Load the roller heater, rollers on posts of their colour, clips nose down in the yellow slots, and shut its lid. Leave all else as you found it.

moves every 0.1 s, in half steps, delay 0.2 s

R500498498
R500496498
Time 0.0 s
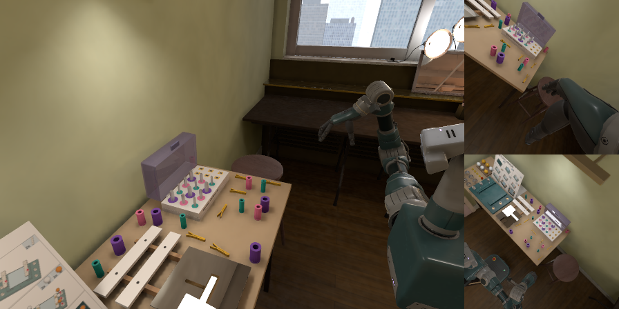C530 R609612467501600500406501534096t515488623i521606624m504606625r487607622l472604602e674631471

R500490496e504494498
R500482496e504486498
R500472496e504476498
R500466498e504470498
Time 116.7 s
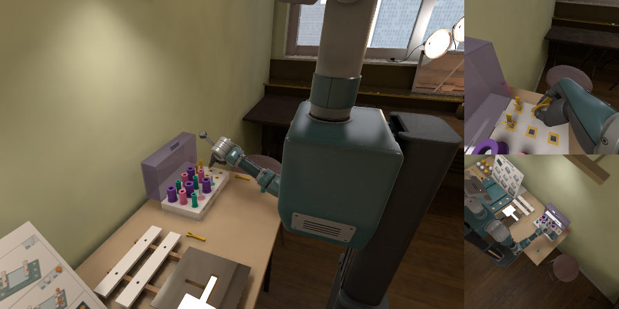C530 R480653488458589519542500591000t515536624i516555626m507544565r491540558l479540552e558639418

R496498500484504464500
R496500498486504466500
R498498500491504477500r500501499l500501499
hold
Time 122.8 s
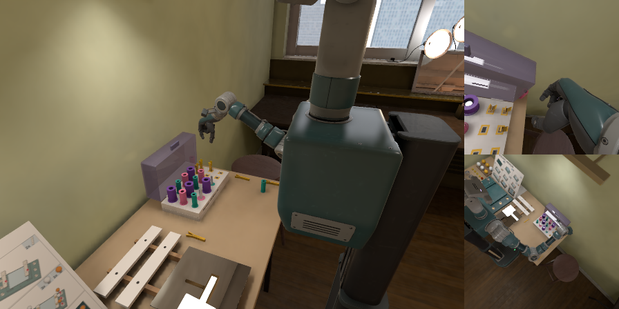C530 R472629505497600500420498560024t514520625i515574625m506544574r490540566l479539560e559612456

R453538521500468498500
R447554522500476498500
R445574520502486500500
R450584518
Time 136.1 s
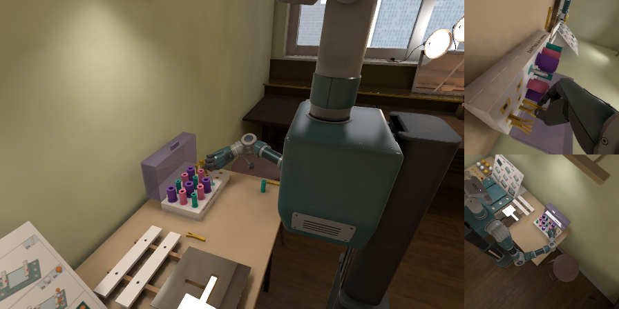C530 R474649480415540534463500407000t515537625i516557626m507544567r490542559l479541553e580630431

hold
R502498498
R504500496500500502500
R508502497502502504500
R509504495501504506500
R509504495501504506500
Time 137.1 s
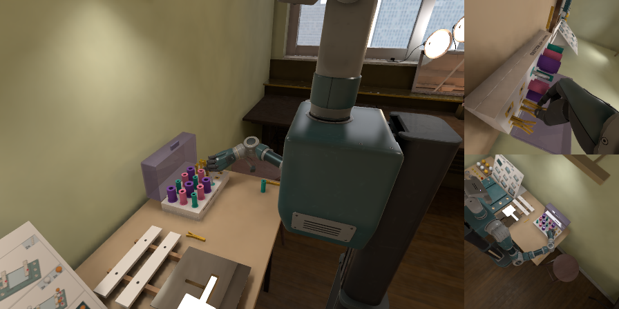C530 R476651479414536537461499408000t515537625i516557626m507544567r490542559l479541553e581632427

R498506498
R502508496
R504508496
hold
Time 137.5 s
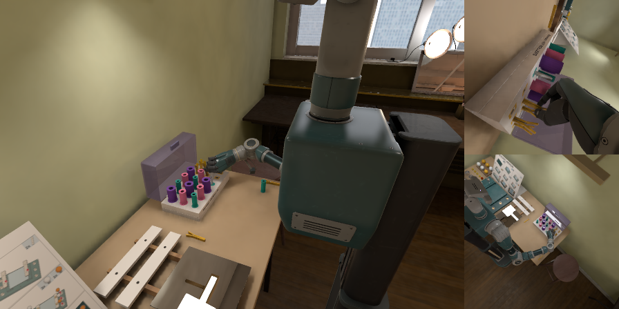C530 R476652479414535537460499408000t515537625i516557626m507544567r490542559l479541553e581633427

hold
hold
R504506496498500496500
R507512495497500494500
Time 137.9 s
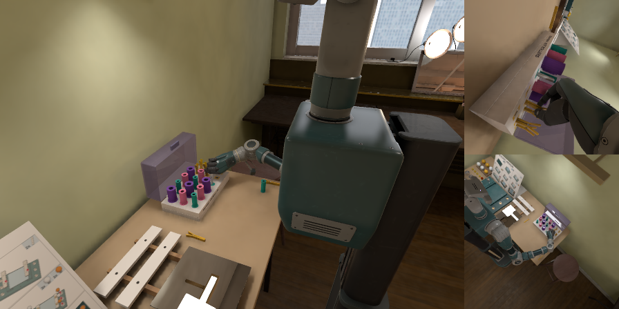C530 R476653479414535537460499408000t515537625i516557626m507544567r490542559l479541553e581633426

R509514495497500492500
R506512497497500492500t501504499i501495499
R502508498499500494500t500501500i500498500
R500504498498500496500t500499500i500501500
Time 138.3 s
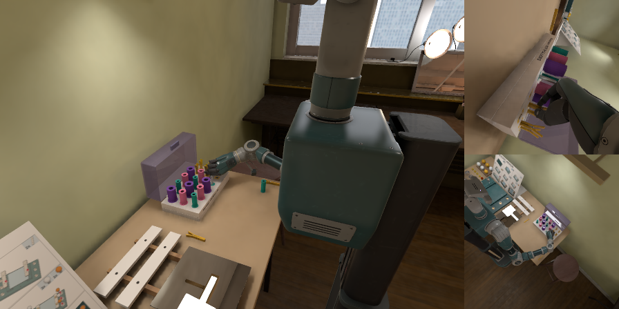C530 R477656479416540536460499408000t515537625i516557626m507544567r490542559l479541553e582632427

Rt500499500
Rt500498500i500502500
Rt500498500i500503500
Rt500495500i499505500m500500501r500500501l500500501
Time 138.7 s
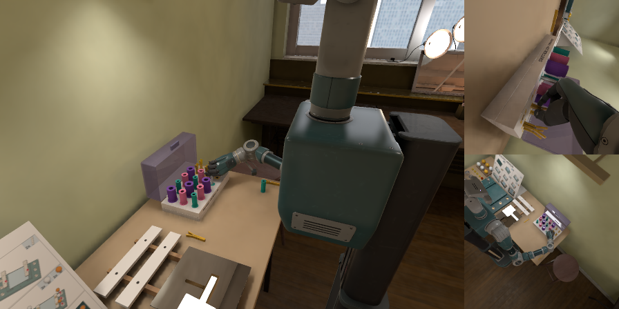C530 R477657479417542536460499408001t515535625i516558626m507544567r490542559l479541553e582632428

Rt500496500m500500502r500498503
Ri499502500r500498503l500500502
Rm500500502r500498503
R509492493i500500499m500500502r500500502l500500502
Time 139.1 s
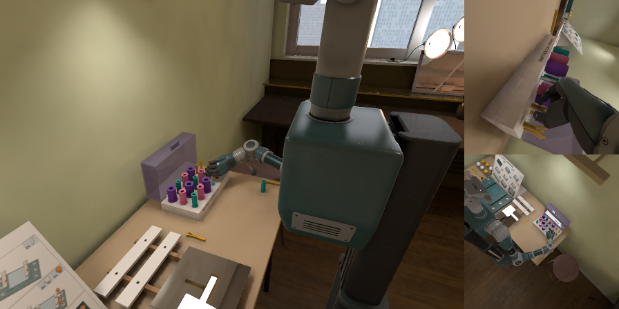C530 R477657479417542536460499408007t515531625i515563626m507544568r490540562l478540555e582632428

R524478487500500498500r500500502
R541462474497500490500t500498500i500502500m499500502r500500502l500500502
R553450460492500479500m499500502r500500502
R555452440487500470500m500500502
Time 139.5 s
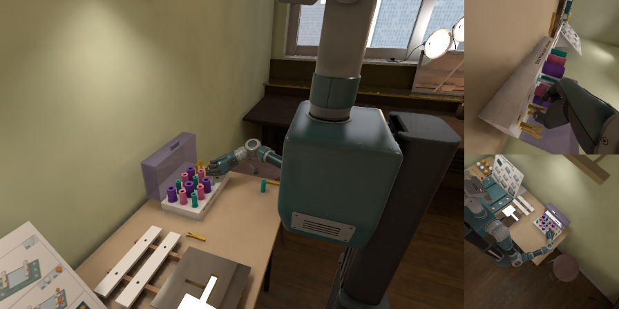C530 R481653476418545536460500408008t515530625i515563625m506544571r490539564l478540557e587631427

R545464419486500466500m500500502r500501501l501499502
R527484402486500466500
R510500394484500466500l500499501
R496510397484500466500m500499501
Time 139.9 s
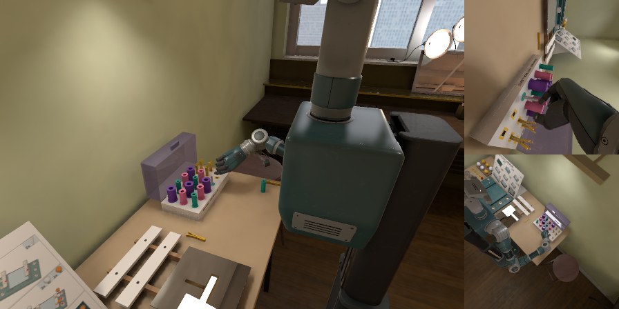C530 R491647461430565531460500408010t515529625i515565626m506544573r490540566l479540559e599624428

R485514398484500466500
R475518399484500466500m500500501
R469520400484500466500
R465522403484500466500e434522517
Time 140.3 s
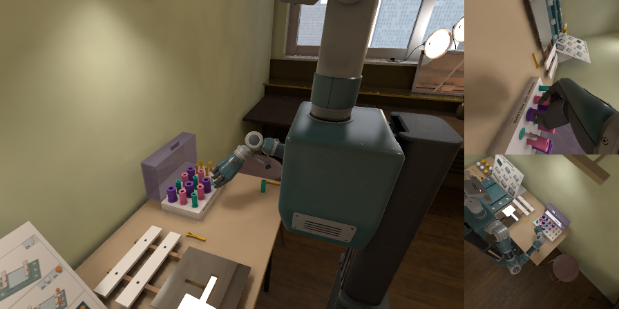C530 R490650440448582522460500408010t515529625i515565626m506543574r490540566l478539559e597623432

R462524405484500466500e421530507
R458526405484500466500e412532498
R454526406484500466500e404532491
R452526408483500468500e401530483
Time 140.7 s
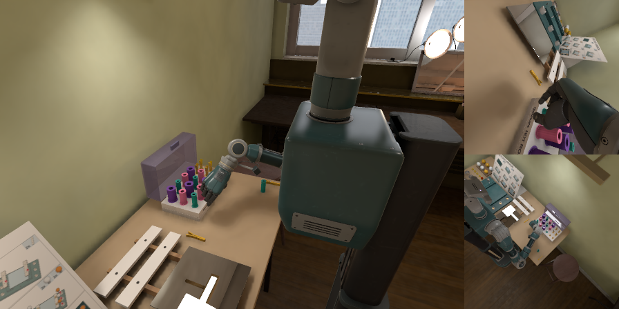C530 R483655420469594512461499408010t515529625i515565626m506544575r490540566l478539559e582628434

R452528410485500468500e400528475
R455528420487500470500e411522470
R463526437489500477500
R474520459492500485500
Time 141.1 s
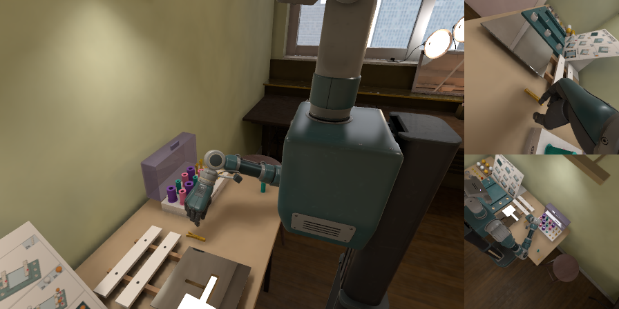C530 R474661402492600503461499408010t515529625i515565626m506544575r490540566l478539559e562634429

R490510479495500491500
R499502494498500498500
hold
hold
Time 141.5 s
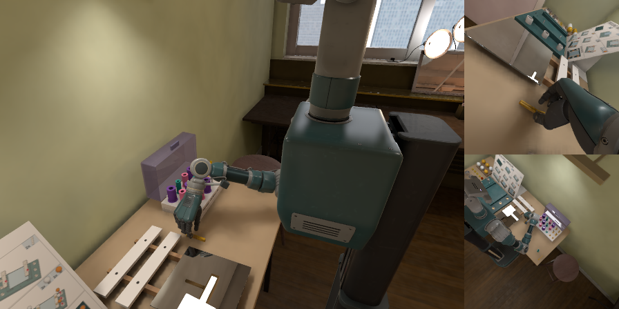C530 R471664396500600499461499408010t515529625i515565626m506544575r490540566l478539559e555635427

hold
hold
R500500498
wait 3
R500510498
R502522498t500504500i500496500
R504524496t500506500i500494500
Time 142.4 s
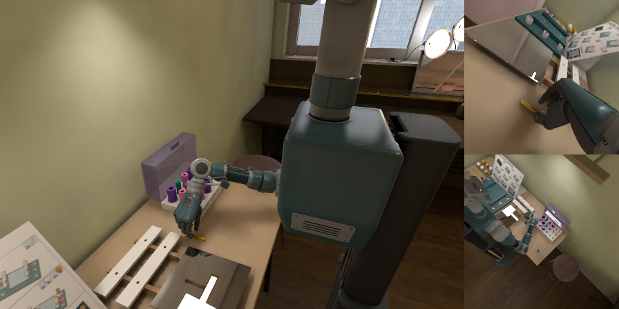C530 R471664397499600499461498408010t515529625i515565626m506544575r490540566l478539559e555635426

R504516496t500506500i501493500
R502508498t500506500i501493500
R500504498t500506500i501493500
Rt500504499i501493499
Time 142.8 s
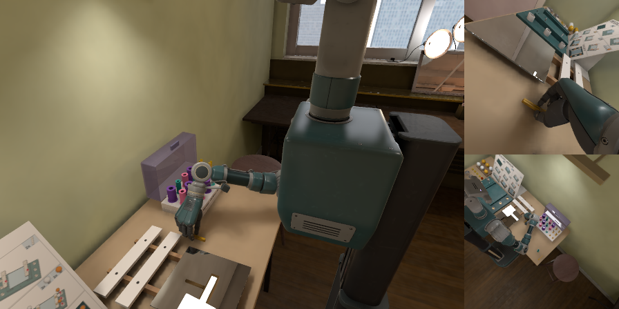C530 R471668396499600499461499408001t515535625i516558626m506544575r490540566l478539559e557635426

Rt501505498i501494498m500500499
Rt501509496i502491496m500500497r500500498l501500498
Rt501513495i502488495r500500497
R502500500m500500497l501501497
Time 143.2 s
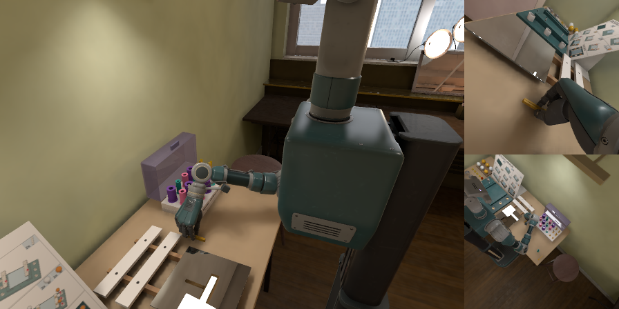C530 R471668396499600498461498408000t515536625i516556626m506544574r490540566l478539559e556635426

R510480503503500506500m500500497r500500497
R519458510507500513500m500500497r500500497l500500498
R537448532509500523500m500500497r500500497l500500498
R552456558513500530500e587482528
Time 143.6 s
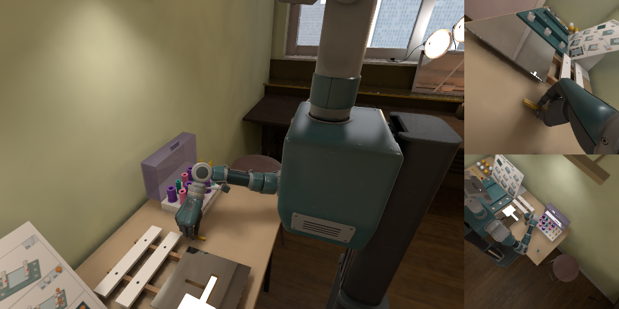C530 R472666397497600500461498408000t515538624i516556626m506544570r490540562l479540556e559635427

R558466579514500534500m500500497r500500497l500501498e606474528
R555474587514498534500e608466522
R548478590516498534500m500500497r500501498l500501498e607460516
R544482592516498536500e600460507
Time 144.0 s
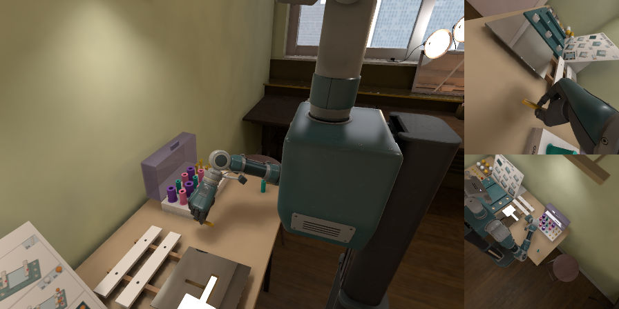C530 R481658410476597508461498408000t515538624i516556626m506544566r491540559l479541553e579630433

R540486595516498536500m500501498r499501499l500501498e591464496
R537486599516498536500e576470486
R533488600516500534500e561478481
R527488600516500534500t502511497m500500499r500501499e543488479
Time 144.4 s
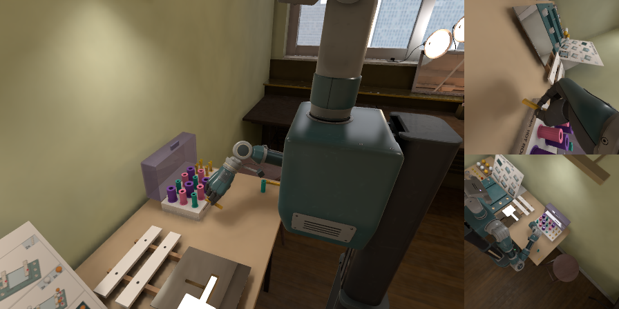C530 R488654431452586517462498407000t515538624i516556626m506545564r490541557l478542551e597623432

R521490601516498536500
R517490603516498536500
R510492604516500536500
R504492605516500536500
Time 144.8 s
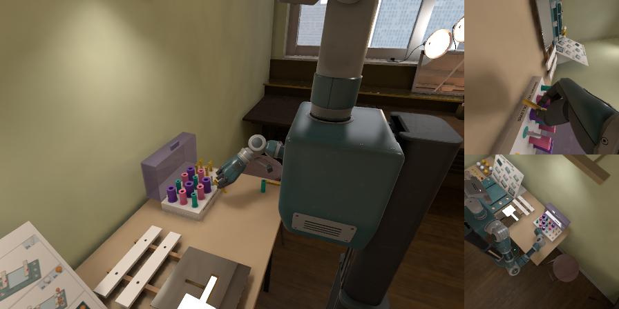C530 R493651452433569525463498407000t515537624i516556626m506545563r490542556l478542551e604621429

R494494604516500536500
R487496597516500534500
R477502578515500528500
R475506558512500521500
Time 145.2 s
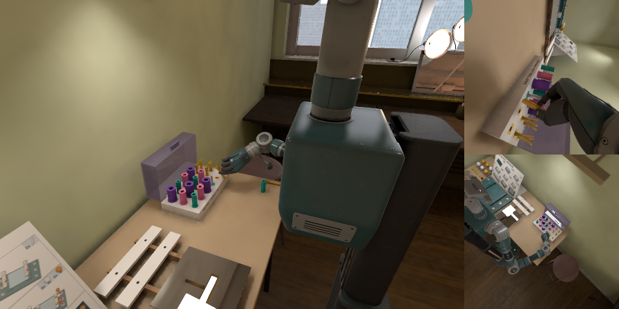C530 R493649474418547532463498407000t515537624i516556626m506545563r490542556l478542551e596626429

R483504528
R493502507504500504500
R500498498
hold
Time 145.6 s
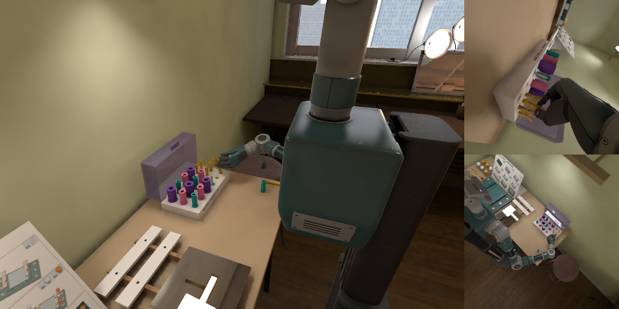C530 R488650485413535534463499407000t515537624i516556626m506545563r490542556l478542551e589628431

hold
hold
R504502496499502510500
R509506495500502522500
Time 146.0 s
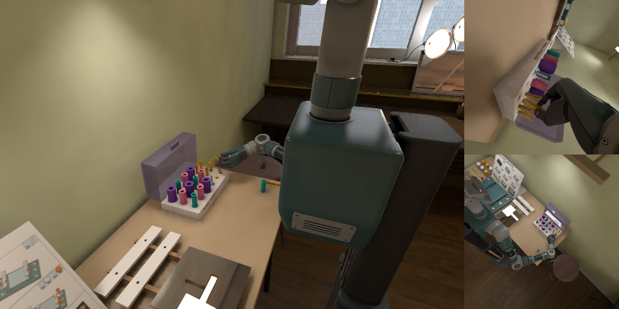C530 R488650485412534534463500407000t515537624i516556626m506545563r490542556l478542551e589628431

R509508493499504524500
R507508493502502518500
R504508496501502512500
R502508498501500508500
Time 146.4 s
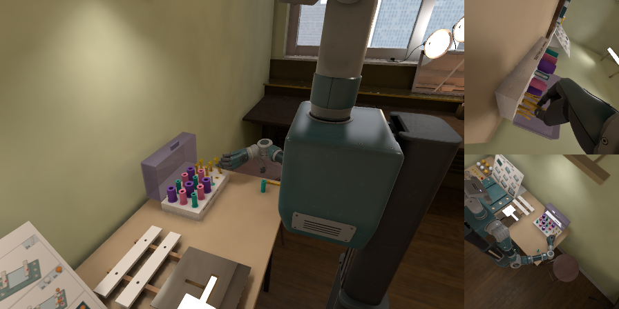C530 R490651485410523536462495408000t515537624i516556626m506545563r490542556l478542551e587632425

R500506498499500506500
R498504498
R502508498
R504510496e491506493
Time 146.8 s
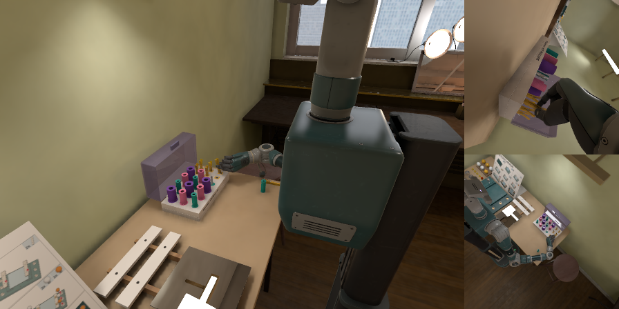C530 R490652484409518536462492408000t515537624i516556626m506545563r490542556l478542551e585633424

R504510496
hold
Rt505511496i502487495r500501499
hold
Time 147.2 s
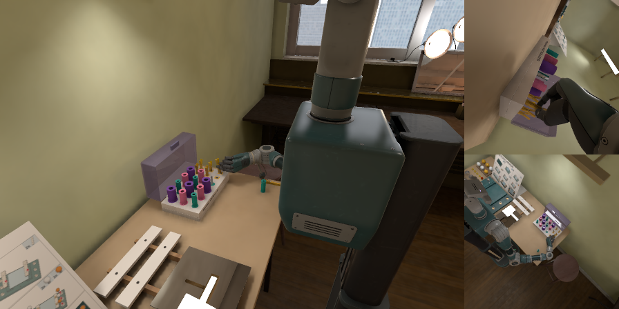C530 R490652484408517536462493408000t513538624i516556626m506545563r490542556l478542551e584634423

hold
R502502496
R502498496
R504500496t506511497
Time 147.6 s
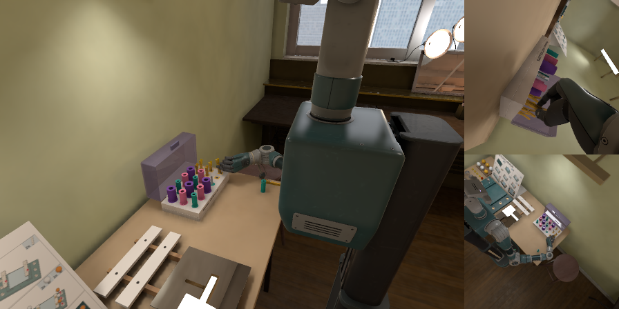C530 R490652484408517536462492408000t513538624i516556626m506545563r490543556l478542551e584634423

R502504496
R502508496
R502512496
Re491504495
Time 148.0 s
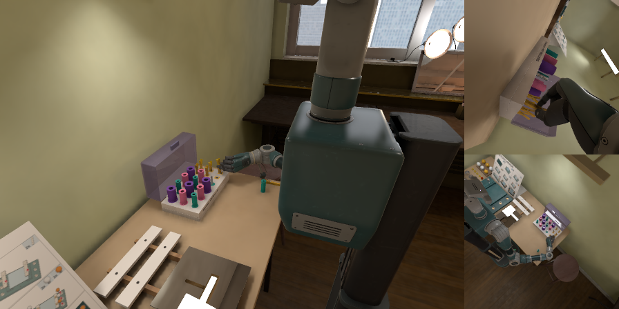C530 R491652484408517536462492408000t514537624i516555626m506545563r490543556l478542551e585634422

R500506498
hold
hold
R500490498499500494500t500512496i502489496
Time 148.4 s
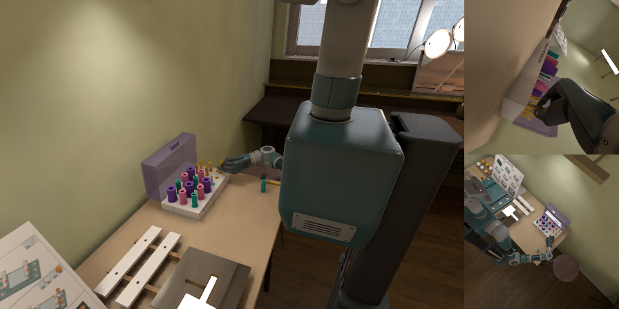C530 R491654484409518536462493408000t517537625i516555625m506545563r490543556l478542551e583634421

R500482500497498488500
R500478500495498477500
R500480498492496467500
R502484496490496463500
